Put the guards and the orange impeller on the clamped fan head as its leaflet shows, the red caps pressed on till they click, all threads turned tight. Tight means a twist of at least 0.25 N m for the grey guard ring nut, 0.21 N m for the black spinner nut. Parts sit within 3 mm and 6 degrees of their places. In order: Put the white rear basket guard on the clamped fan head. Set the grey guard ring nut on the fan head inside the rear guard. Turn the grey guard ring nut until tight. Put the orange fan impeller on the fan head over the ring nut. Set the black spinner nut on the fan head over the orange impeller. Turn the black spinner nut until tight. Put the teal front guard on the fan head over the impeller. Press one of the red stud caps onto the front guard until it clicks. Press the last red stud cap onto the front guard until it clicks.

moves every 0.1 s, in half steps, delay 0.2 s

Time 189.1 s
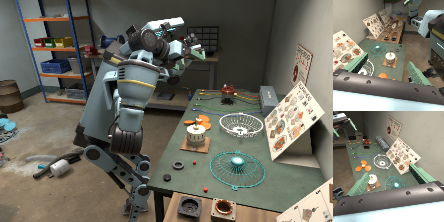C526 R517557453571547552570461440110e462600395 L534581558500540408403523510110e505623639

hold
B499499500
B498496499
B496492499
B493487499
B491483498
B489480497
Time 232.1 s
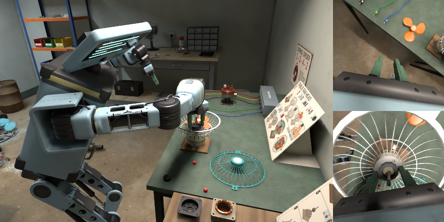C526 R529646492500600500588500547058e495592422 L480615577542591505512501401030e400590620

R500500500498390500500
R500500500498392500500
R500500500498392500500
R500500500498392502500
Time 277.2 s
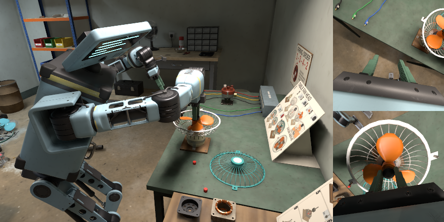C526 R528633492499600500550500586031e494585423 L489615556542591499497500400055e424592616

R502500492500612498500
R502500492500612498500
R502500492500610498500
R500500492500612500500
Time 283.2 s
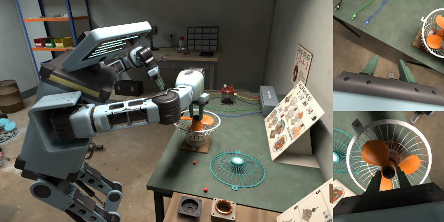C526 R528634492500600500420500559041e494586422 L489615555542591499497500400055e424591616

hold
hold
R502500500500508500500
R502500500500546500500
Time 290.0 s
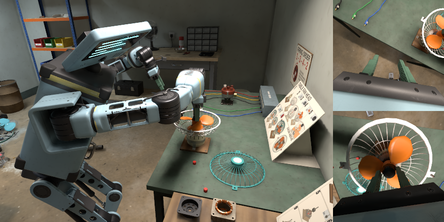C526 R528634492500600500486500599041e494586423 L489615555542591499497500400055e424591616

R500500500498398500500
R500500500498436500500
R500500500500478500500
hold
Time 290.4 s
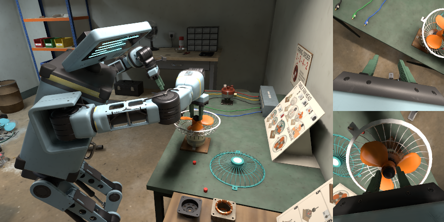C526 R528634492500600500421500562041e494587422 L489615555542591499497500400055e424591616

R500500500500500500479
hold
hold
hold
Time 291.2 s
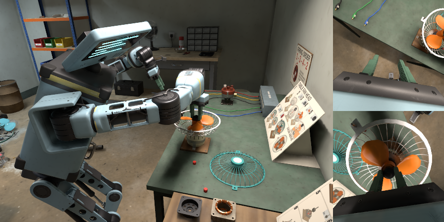C526 R528634492500600500423500564030e494587422 L489615556542591499497500400055e424591616

R502500498502608500500
R502500498502610498500e500492498
R503500496502610498500
R503500496502610498500
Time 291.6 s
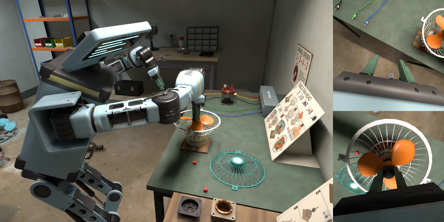C526 R528634492500600499498501600030e494586423 L489615556542591499497500400055e424592616

R503500496504610499500
R503500495504610499500
R503500495502608498500
R501500494500608498500
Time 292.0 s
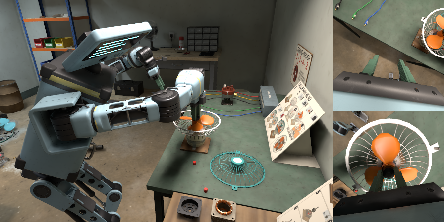C526 R528634492499600500564501577030e494586423 L489615556542591499497500400055e425592616

R502500492500610498500
R502500492500610498500
R500500492500608498500
R500500492500610498500
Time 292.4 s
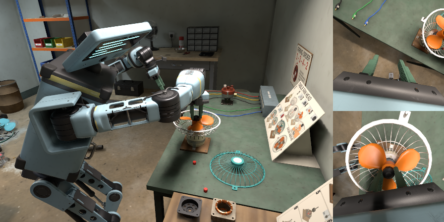C526 R529634493499600500600501507030e494586423 L489615556542591499497500400055e425592616

R500500492498610498500
R498500491498608500500
R497500493500608500500e500492498
R497500493500610500500
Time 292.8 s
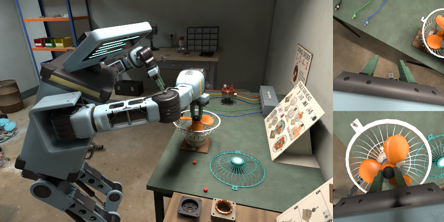C526 R529634493500600501574501432030e494585423 L489615556542591499497500400055e425592616

R495500493500608500500
R495500495500608502500
R495500495502610502500
R495500495502608500500
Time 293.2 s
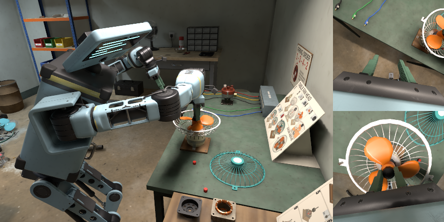C526 R529634492501600500502500400030e494584423 L489615556542591499497500400055e425592616

R499500496502608500500
R499500496502612500500
R501500494500606500500
R501500494500566502500
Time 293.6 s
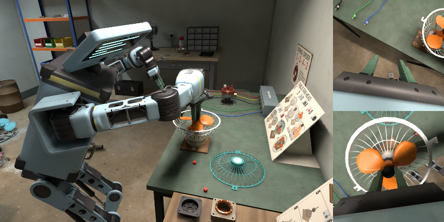C526 R528634492500600500430500428032e494584423 L489615556542591499497500400055e425592616

R499500496500526500500
R498500498500508500500
hold
R498500498500504500516
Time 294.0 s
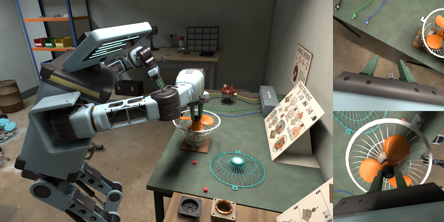C526 R529634492500600500408500460030e494584423 L489615555542591499497500400055e425592616

hold
hold
hold
hold
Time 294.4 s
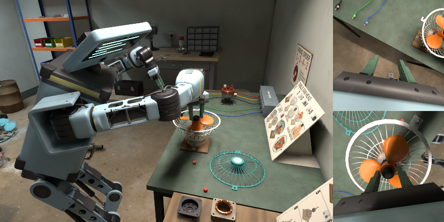C526 R528634492500600500408500461046e494584422 L489615555542591499497500400055e425592616

hold
R500478500
R503458496500498500522
R514448482496488497500
R525456464495476493500
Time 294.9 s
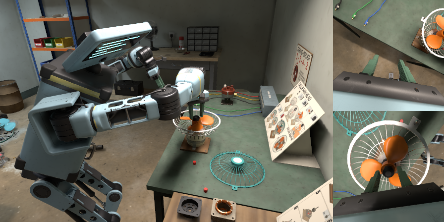C526 R529631492500600500408500462046e494583422 L489615555542591499497500400055e425592616

R541482447492462488500
R554510431491452486500
R560524422489446484500e503502442
R563528419489442482500e501504433
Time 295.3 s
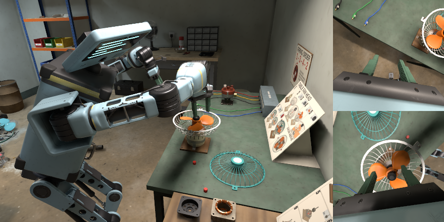C526 R535625483507600497419504442068e494578419 L489615555542591499497500400055e425592616

R563526421487442481500
R563528421487442481500
R563528421489442482500
R562526423489444482500
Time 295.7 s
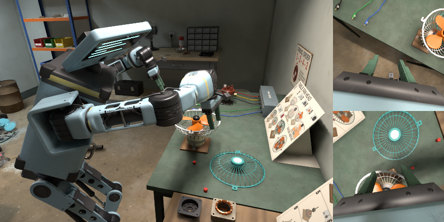C526 R549631465522597495451507413068e494579405 L489615555542591499497500400055e424592616

R562526425489444482500
R559528428489444484500
R546538444491446482500
R531550465495450483500
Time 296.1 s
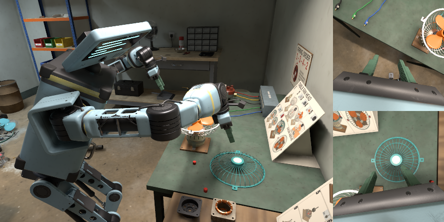C526 R563637448537593501492504400068e492584391 L489615555542591499497500400055e424592616

R515554485499458485500
R504552499502466488500
R501540504502474492500
R500528502501484494500
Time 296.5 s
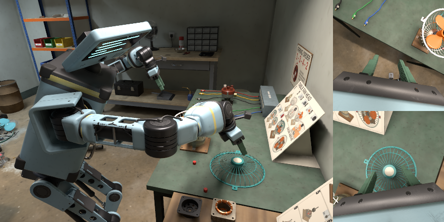C526 R569647442545588513527500404068e490591381 L489615555542591499497500400055e424592616

R500514502
R500504500500498500500
hold
hold
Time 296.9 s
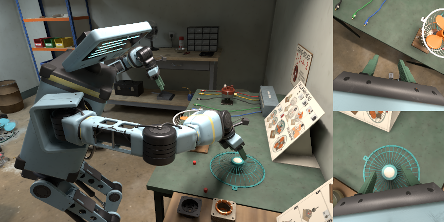C526 R569652442547587518537500407068e488595378 L489615555542591499497500400055e424592616

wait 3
R500522502
R499544504
R502552502e502518509
R502542502502500500500
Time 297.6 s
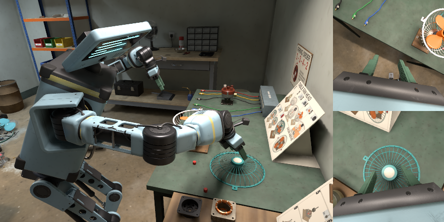C526 R569654442546587518537500407068e489596379 L489615555542591499497500400055e424592616

R500524502
hold
hold
R500500500500500500460
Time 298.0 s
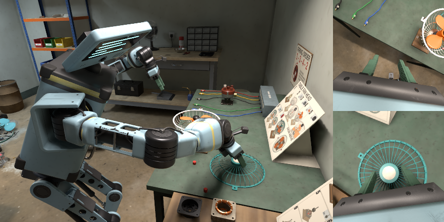C526 R569663443546587519537501407068e489599380 L489615555542591499497500400055e425592616

R500500498500500500460
R500500498500500500460
R500500500500500500460
R500500500500500500490
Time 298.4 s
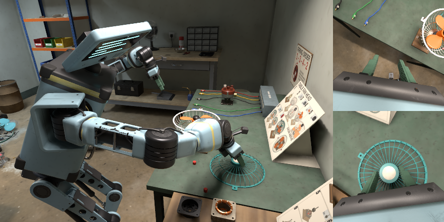C526 R569663443546587519537501407054e489599380 L489615555542591499497500400055e425592616

R500500500500500500490
R500500500500500500490
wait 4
R500480500
R502454498
R503424496
R503406496
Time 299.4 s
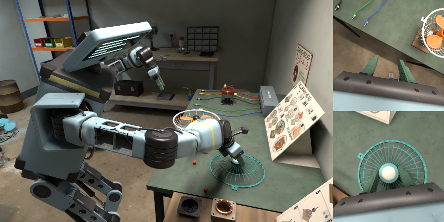C526 R569662443546587519537501407053e489599380 L489615555542591499497500400055e425592616

R505398497
R502398498
R500396502e496446501
R492398511498498498500
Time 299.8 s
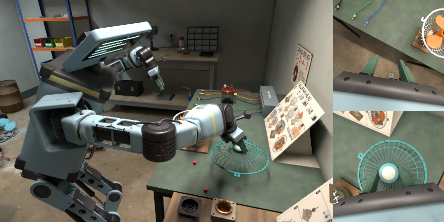C526 R570643442546587519537501407053e488591378 L489615555542591499497500400055e425592616

R477410532
R459430551500498500500
R448454567
R440476578
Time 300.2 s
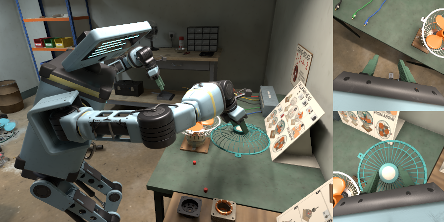C526 R567622445547586519538500408053e488580379 L489615555542591499497500400055e424591616

R435492583500498500500
R435496583e507484534
R435498581e508478542
R435498581
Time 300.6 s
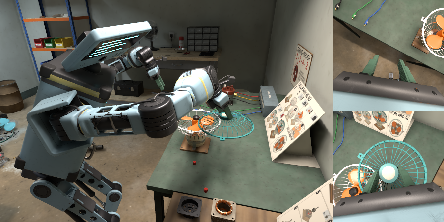C526 R555615461547586519539499408053e489575384 L489615555542591499497500400055e424591616

R437496581500498500500
R437500579
R440502574500498500500
R448506565
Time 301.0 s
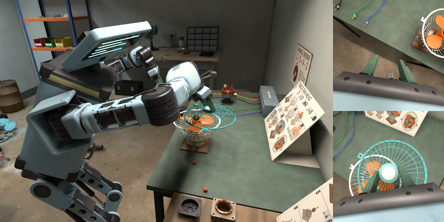C526 R541614479547586519540499408053e491571395 L489615555542591499497500400055e424591616

R467518542
R484528517
R495522503
hold
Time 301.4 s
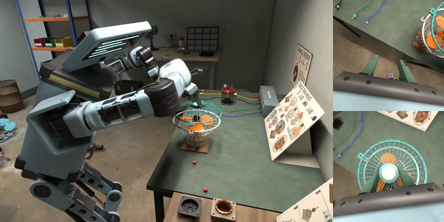C526 R530616492547586519540499408053e492571405 L489615556542591499497500400055e424591616

hold
hold
hold
hold
R500500500
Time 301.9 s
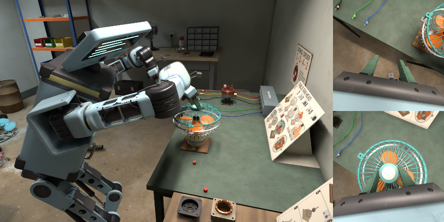C526 R530619493547586520540499409053e493572405 L489615555542591499497500400055e424591616

hold
R502510500
R502518498502500502500e500502498
R502522498e500502498
R500518498e502508500
R498518500
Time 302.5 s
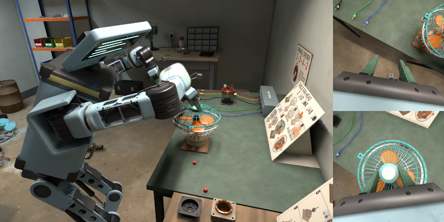C526 R530622493546587520540500408053e493573405 L489615555542591499497500400055e424591616

R500518500
hold
hold
hold
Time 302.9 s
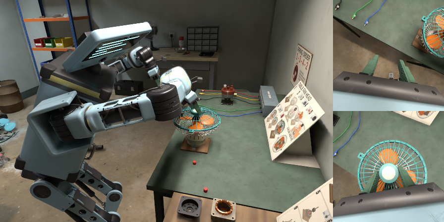C526 R530625493546587520540500408053e493575405 L489615555542591499497500400055e425592616

R500502500500500500515
hold
hold
hold
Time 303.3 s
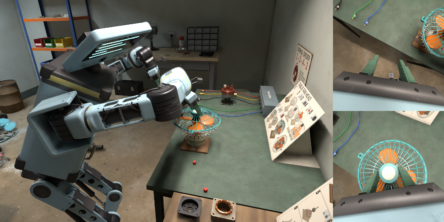C526 R530626492546587520540500408061e493575405 L489615555542591499497500400055e425592616

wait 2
R499478496
R496458487500500500460
R492458456500498500460
R485472424500494500460
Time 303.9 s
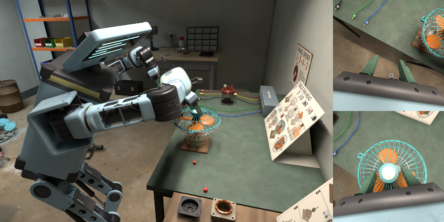C526 R530624492546587520540500408068e493574404 L489615555542591499497500400055e425592616

R483482403500492500500
R480490396500492502500
R480496396500492502500e461500396
R481500400500492502500e455506397
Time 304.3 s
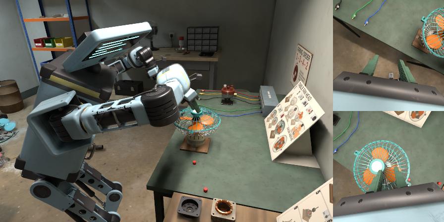C526 R527617478545586522544500410027e490572389 L489615555542591499497500400055e425592616

R481518409500492502500
R483540419500492502500
R491558445500492500500
R494570470500492500500
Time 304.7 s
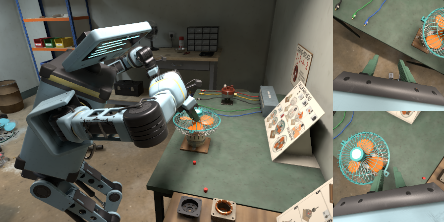C526 R523618456543587525549500413027e480575367 L489615555542591499497500400055e424592616

R498578491500492500500
R501578504500494500500e505528503
R500580510498494500500
R502578513500494500500
